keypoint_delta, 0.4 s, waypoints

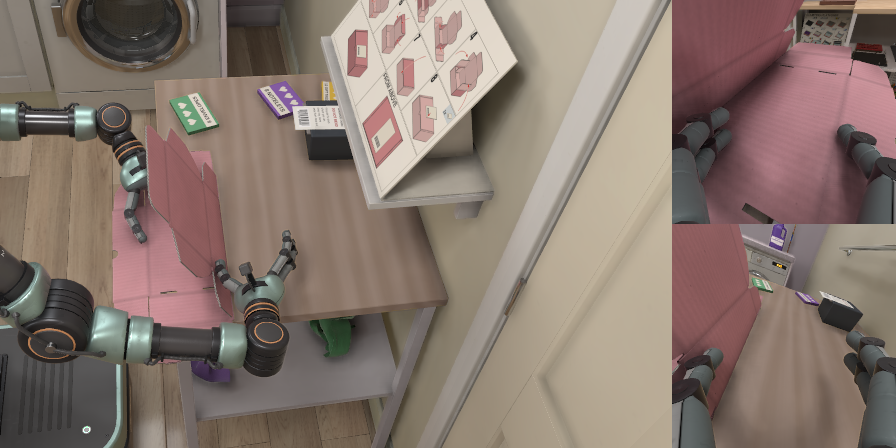R -41 1088 834, -13 22 97, 90 -37 21, 119, tips 0 -69 146, 12 67 148, -12 67 147. L -219 1149 948, 55 39 -74, -82 9 -57, 104, tips 0 61 146, 12 -60 147, -12 -60 147. Base. Camera 1967, 8 76 64, 99 -10 0

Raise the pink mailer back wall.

R536518487546457529510511483t500513500i500483500m500482500 L501509499504506504496506501t500499500i500500500m500499500 B499499500
